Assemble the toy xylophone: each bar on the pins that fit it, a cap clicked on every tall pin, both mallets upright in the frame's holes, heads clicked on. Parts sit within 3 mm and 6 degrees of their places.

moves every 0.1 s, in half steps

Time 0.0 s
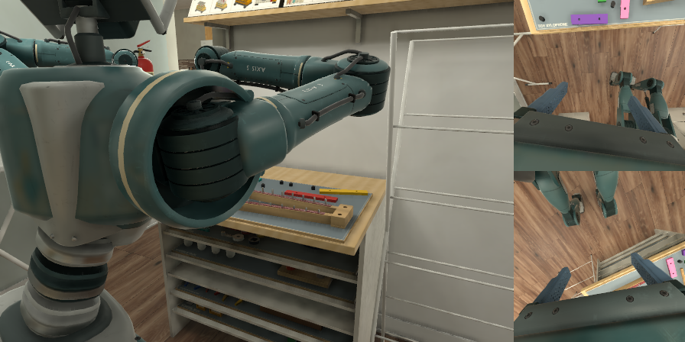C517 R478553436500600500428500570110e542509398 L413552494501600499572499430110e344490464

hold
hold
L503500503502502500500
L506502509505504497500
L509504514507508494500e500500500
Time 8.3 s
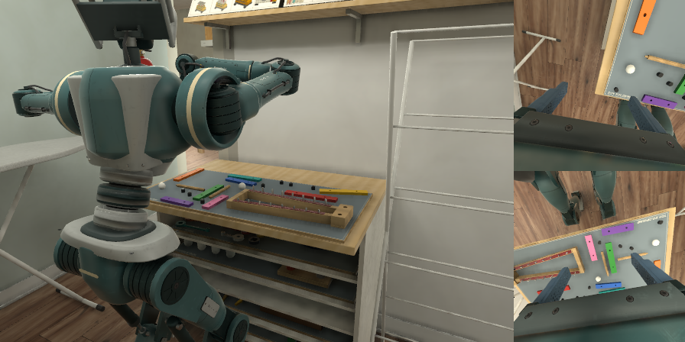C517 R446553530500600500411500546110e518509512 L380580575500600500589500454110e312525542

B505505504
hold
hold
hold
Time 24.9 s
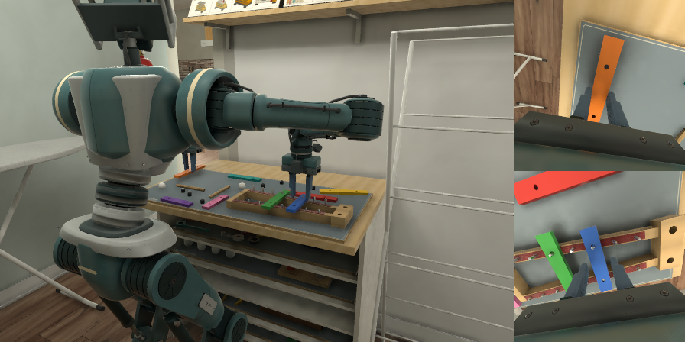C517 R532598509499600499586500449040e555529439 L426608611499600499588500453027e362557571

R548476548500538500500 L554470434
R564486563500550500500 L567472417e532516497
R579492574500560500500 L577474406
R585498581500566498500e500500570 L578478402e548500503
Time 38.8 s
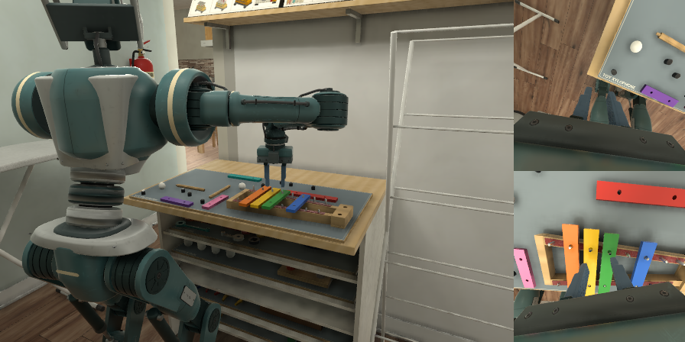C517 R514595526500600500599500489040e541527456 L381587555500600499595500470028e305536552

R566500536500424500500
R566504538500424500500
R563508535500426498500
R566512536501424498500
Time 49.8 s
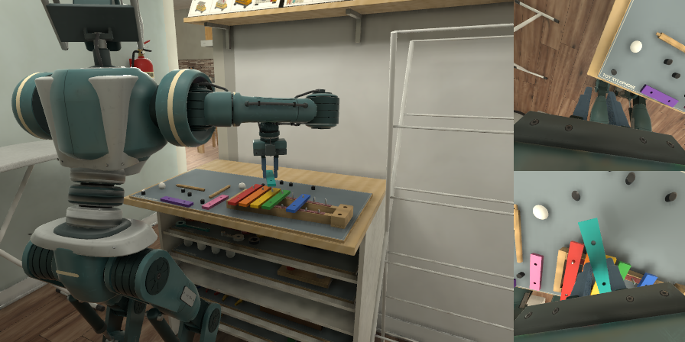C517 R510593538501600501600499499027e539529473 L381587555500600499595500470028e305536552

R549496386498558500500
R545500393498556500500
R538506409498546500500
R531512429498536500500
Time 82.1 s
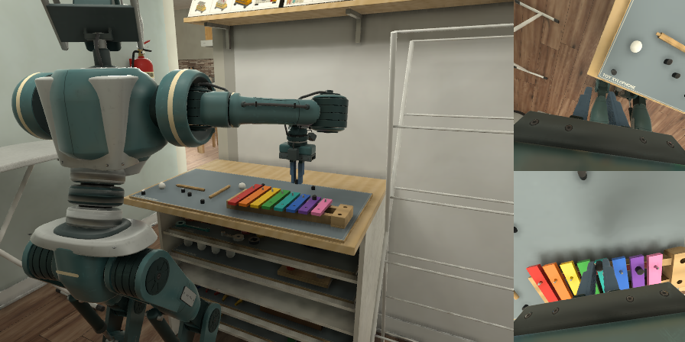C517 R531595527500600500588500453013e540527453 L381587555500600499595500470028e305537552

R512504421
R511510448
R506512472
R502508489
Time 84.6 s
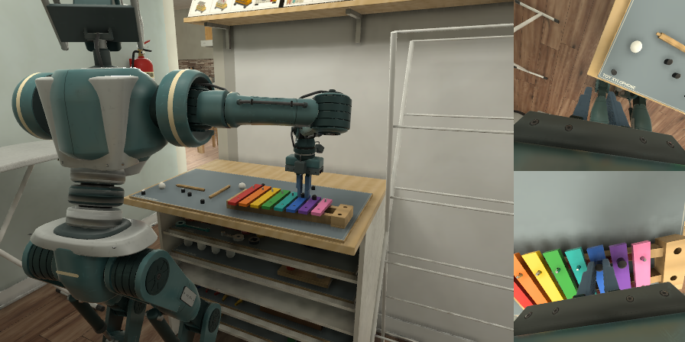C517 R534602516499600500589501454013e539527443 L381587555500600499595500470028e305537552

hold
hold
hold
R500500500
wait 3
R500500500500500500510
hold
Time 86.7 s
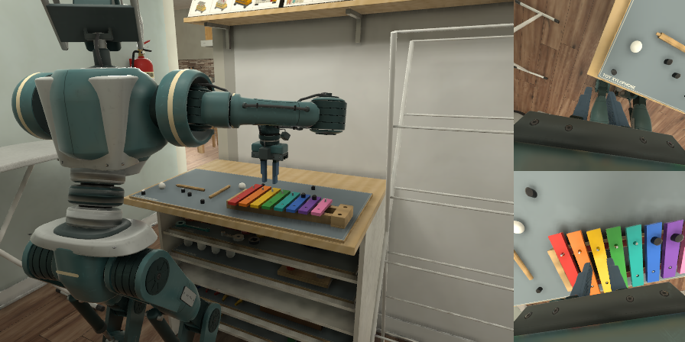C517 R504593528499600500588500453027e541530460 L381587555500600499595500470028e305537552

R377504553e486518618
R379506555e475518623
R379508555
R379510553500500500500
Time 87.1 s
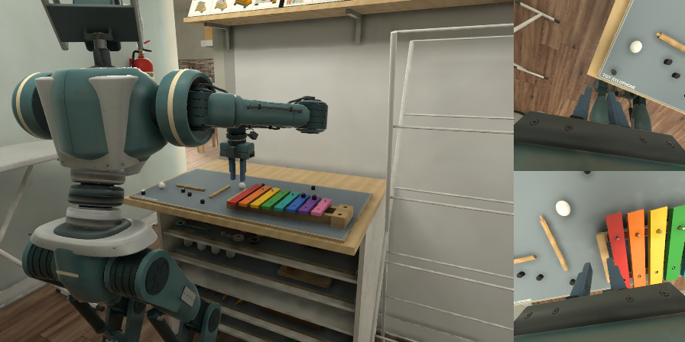C517 R477595540500600499588500453027e535534487 L381587555500600500595500470028e305536552

R381512552
R379512553
R379514553
R381518552
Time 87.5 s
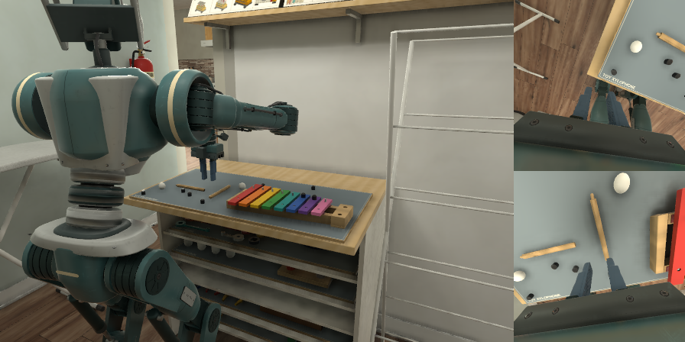C517 R451598551500600499588500453027e518540511 L381587555500600499595500470028e305537552

R385520551e404512580
R398520546502500500500
R416518538
R446518525
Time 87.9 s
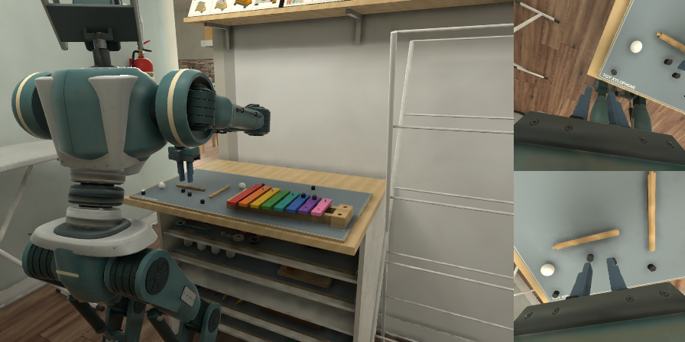C517 R429602560500600499588499453027e498542526 L381587555500600499595500470028e305536552

R469516516
R487510507
hold
hold
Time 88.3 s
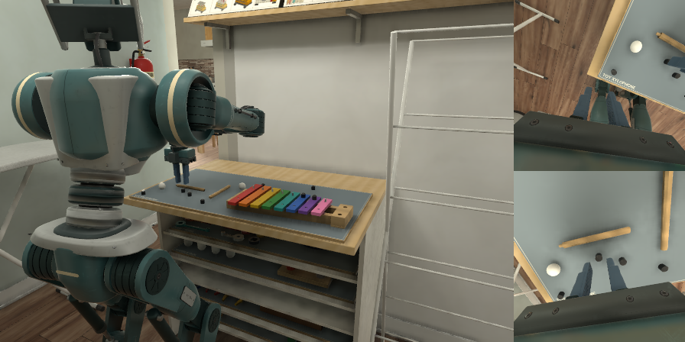C517 R427604561500600500588500453027e494544527 L381587555500600499595500470028e305536552

hold
hold
R500508502
R500518502
R500528500
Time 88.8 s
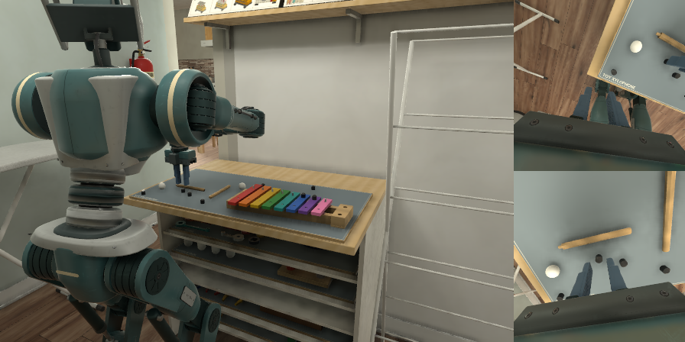C517 R427605562500600500588500453027e494545527 L381587555500600499595500470028e305536552

R500534500
R500530500
R500522500500500502479
hold
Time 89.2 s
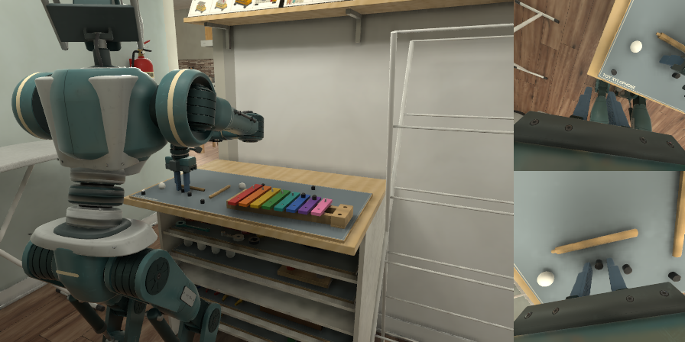C517 R427612562499600500588500453025e493548526 L381587555500600499595500470028e305536552

hold
R500500500
R500498500
R502488500
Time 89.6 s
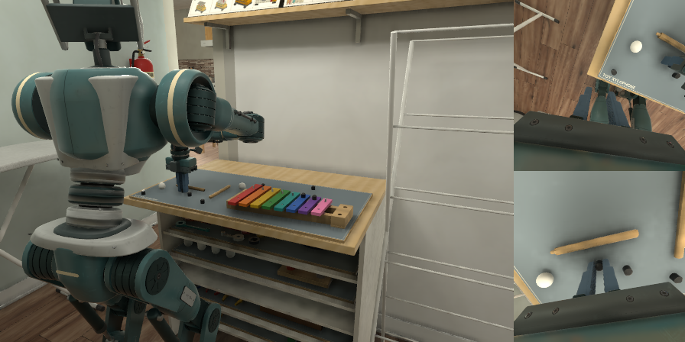C517 R427612562499600500588501453014e493548526 L381587555500600499595500470028e305536552

R508476498
R530466489
R556460477
R588460465498500500500
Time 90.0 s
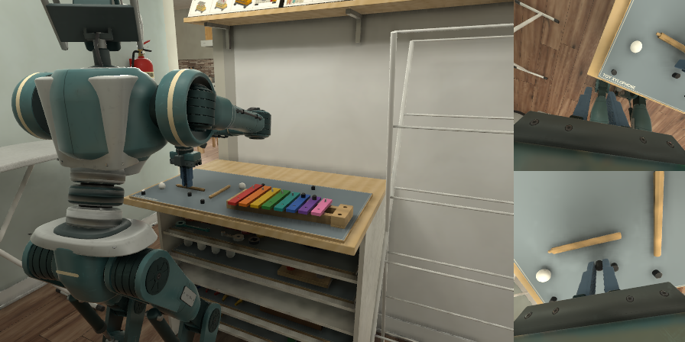C517 R434605559499600500588501453014e501544524 L381587555500600499595500470028e305536552

R609466458
R621470453
R621474453
R621478453
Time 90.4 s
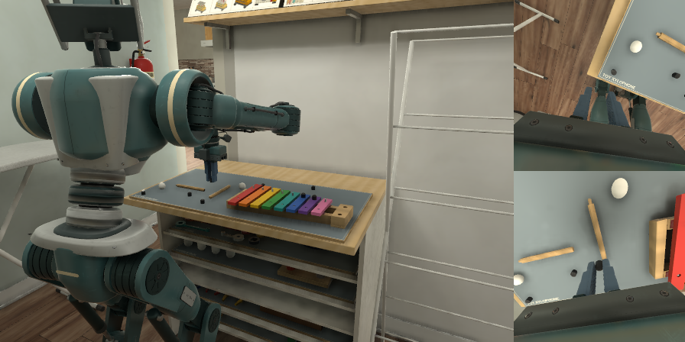C517 R459598550499600500588501453014e522539507 L381587555500600499595500470028e305536552

R623482453
R624488453
R623492453
R607496459
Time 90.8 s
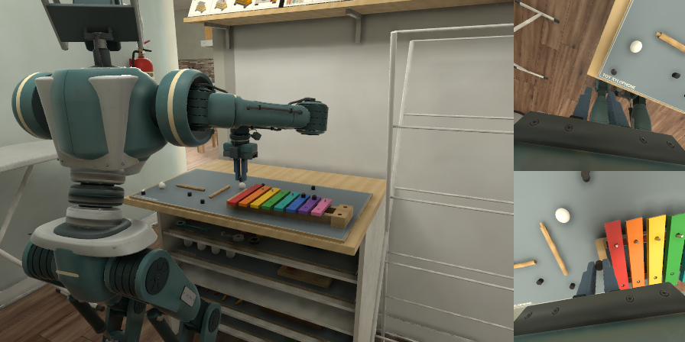C517 R486595540499600500588501453014e536534483 L381587555500600499595500470028e305536552

R588502465e521480423
R559508478
R536510487
R515510494
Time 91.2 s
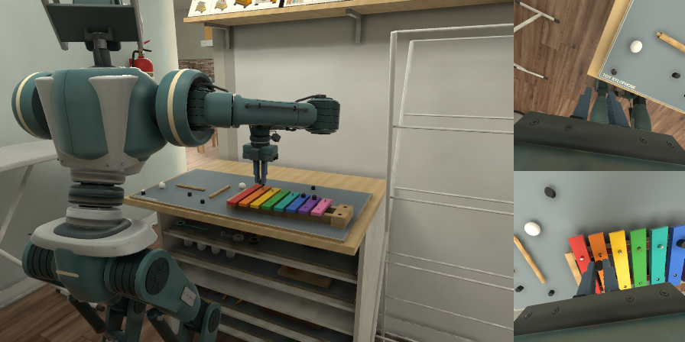C517 R501596534499600499588500453014e539532470 L381587555500600499595500470028e305536552

R504504499
R500500500
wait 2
R500502502
R501504506
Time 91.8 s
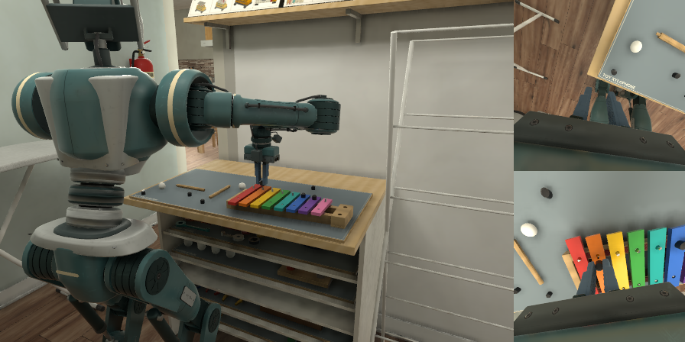C517 R501597534499600499588500453014e539532470 L381587555500600499595500470028e305536552

R504508507
R504508507502500501500
R501508506
R500510502
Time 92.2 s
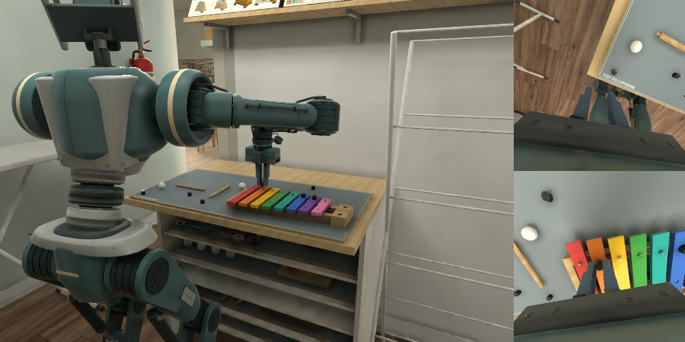C517 R502598536499600500588501453014e539532471 L381587555500600499595500470028e305536552

R500512500
R500512500
R500512500
R500510500
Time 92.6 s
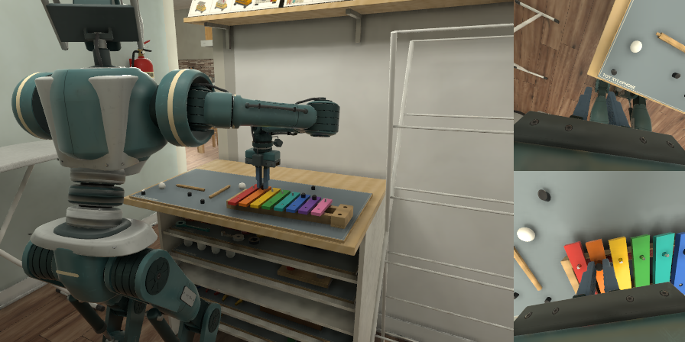C517 R502601536499600500588501453014e539533471 L381587555500600499595500470028e305536552

R500510500
R500514500
R500518500
R500500500
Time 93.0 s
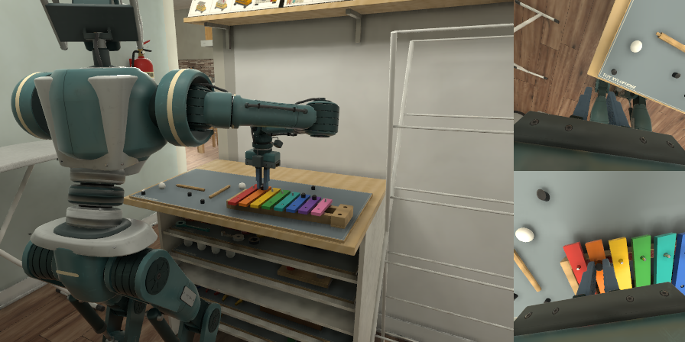C517 R502602536499600501588501453014e539534471 L381587555500600500595500470028e305536552

hold
hold
hold
hold
hold
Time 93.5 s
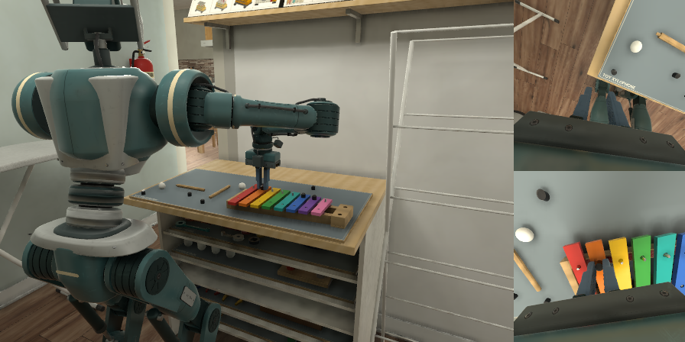C517 R502602536499600500588501453014e539534471 L381587555500600499595500470028e305536552

R500502500500500500510
hold
R500500500
hold
hold
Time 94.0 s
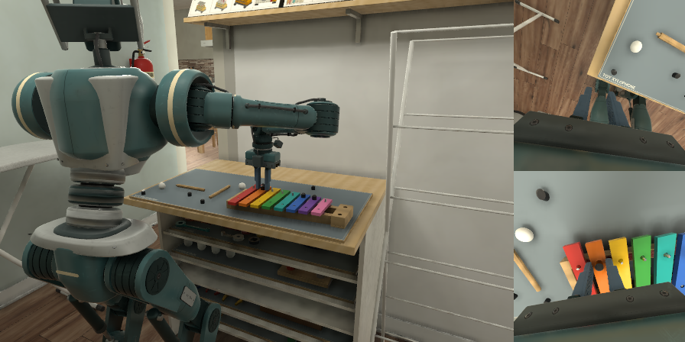C517 R502602536499600500588501453024e539534471 L381587555500600499595500470028e305536552

R500490500
R500478502500500500504
R512470506
R526466513
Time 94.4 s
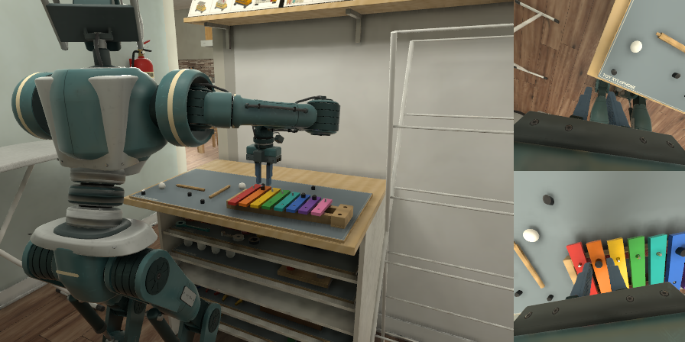C517 R504597537499600500588501453028e539532471 L381587555500600499595500470028e305536552

R550476529
R578488543500502498500
R597502553
R609512561500500498500
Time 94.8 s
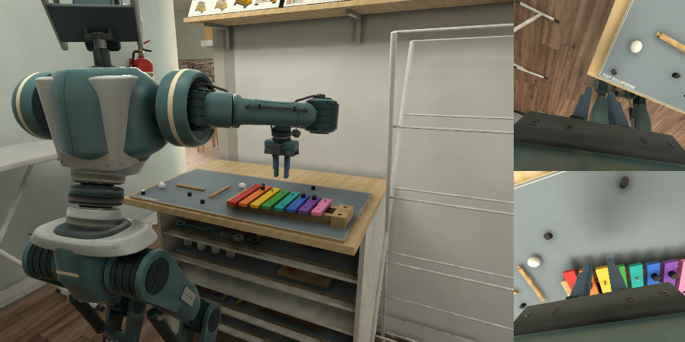C517 R521595547499600500588501452028e539532473 L381587555500600499595500470028e305536552

R611518562
R609522561500500498500
R594526552
R580528543
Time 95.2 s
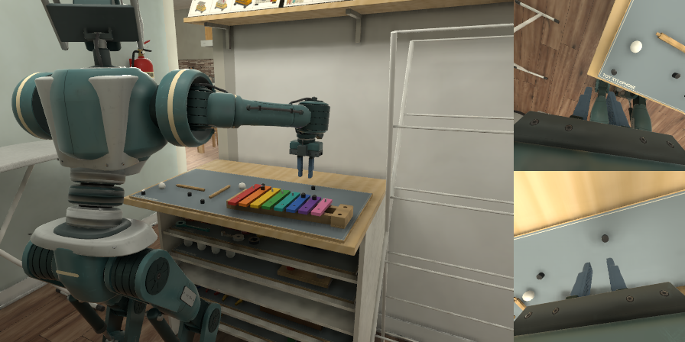C517 R543600559499600499588501452028e536534484 L381587555500600500595500470028e305536552

R556526530
R533522517
R514514507
R505506503
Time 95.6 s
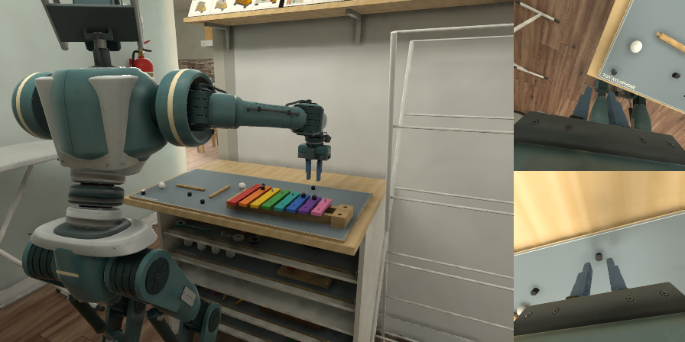C517 R549603563499600499588500453028e533536491 L381587555500600499595500470028e305536552

R500502502500500498500
R500500500
hold
hold
R500508500
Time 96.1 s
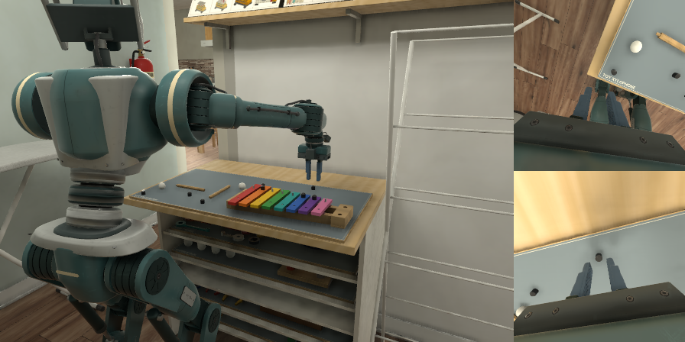C517 R549603563500600499588500453028e533536491 L381587555500600499595500470028e305536552

R498518500
R498530500502500500500
R500536500
R500530500
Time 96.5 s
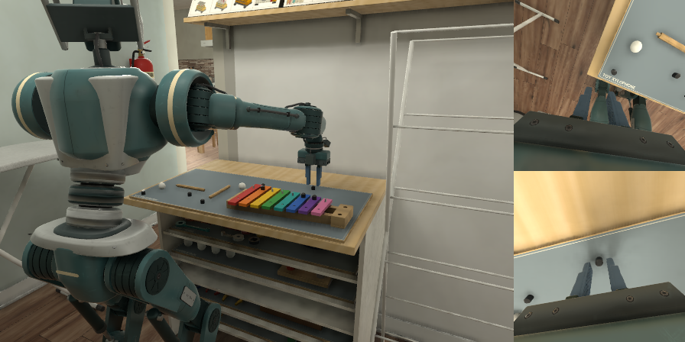C517 R549609563500600500588500452028e532539491 L381587555500600499595500470028e305536552

R498522500500500500479
R500510500
hold
hold
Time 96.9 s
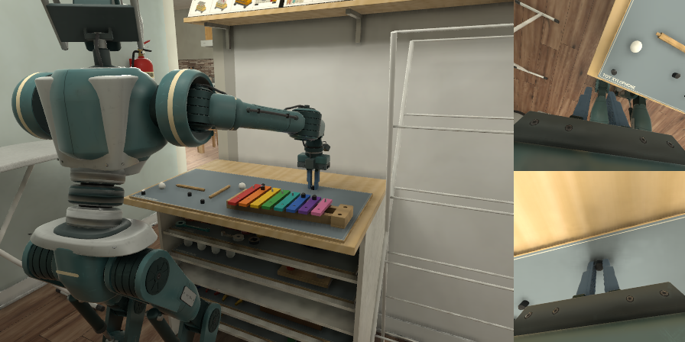C517 R549612563500600500588500452014e531540492 L381587555500600499595500470028e305536552

R500498500
R500488500
R501476494
R499466471
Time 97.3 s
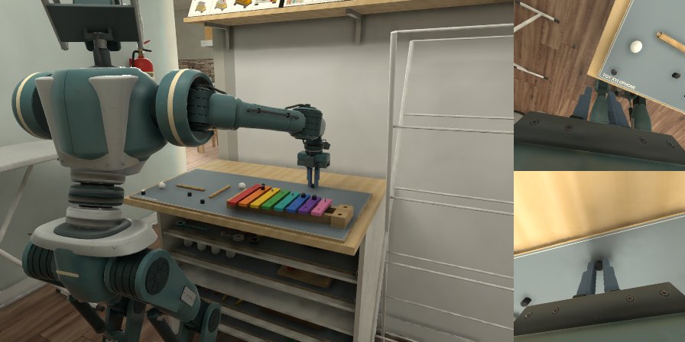C517 R549610562500600500588500452013e532539491 L381587555500600499595500470028e305536552

R500460447e529470438
R501458416
R500462393
R499468379
